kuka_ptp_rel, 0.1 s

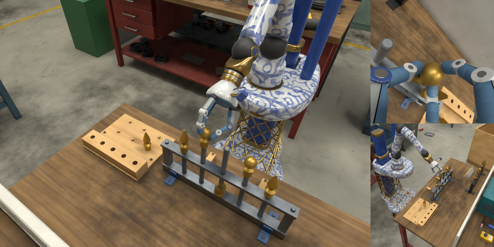R joints -7 11 -6 120 31 -3 44, 627 -3 264, 79 -3 -61, 14 -96 24, 27, tips 0 -22 146, 19 12 146, -17 10 146. Torso joints 486. Base. Camera 1081 214 777, -61 -38 -69, -53 85 0

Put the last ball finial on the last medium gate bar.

PTP_REL {A1 1.42, A2 0.03, A3 1.41, A4 0.22, A5 -0.59, A6 -0.32, A7 0.38}
GRIP(12.2)
